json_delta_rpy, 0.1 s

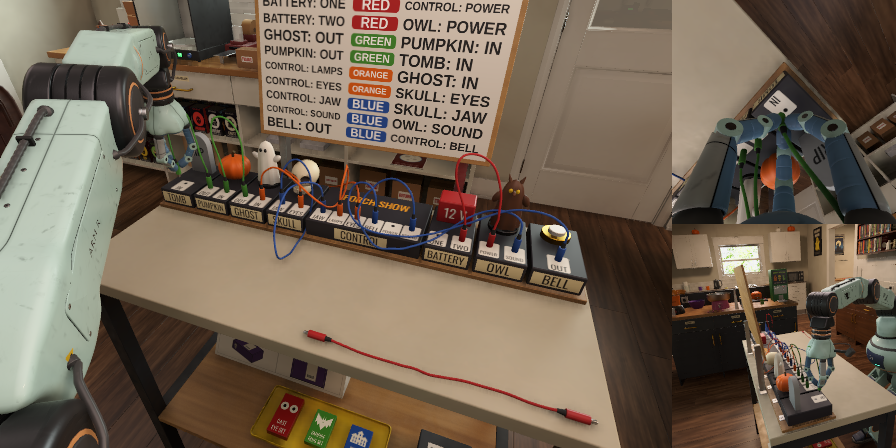R 579 399 110, 9 9 -99, 96 25 11, 6, tips 0 -12 144, 9 5 144, -9 5 144. Base. Camera -41 -232 491, 77 30 -56, 36 -93 0

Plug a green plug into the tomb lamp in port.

{"arm": {"position": {"x": -5.6, "y": -2.3, "z": 0.7}, "grip": 0.00}}
